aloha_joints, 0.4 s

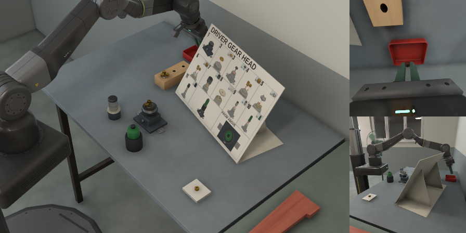R joints 8 77 27 -2 56 6, 867 -185 856, 34 -8 -94, 22 97 0, 12. Torso joints 470. Base. Camera -607 -1080 2022, 61 42 -67, 57 -82 0
[0.139, 1.336, 0.477, -0.036, 0.970, 0.103, 0.11, 0.470, 0.000, 0.000, 0.000]

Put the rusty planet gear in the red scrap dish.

[0.135, 1.359, 0.494, -0.038, 0.931, 0.109, 0.00, 0.470, 0.000, 0.000, 0.000]
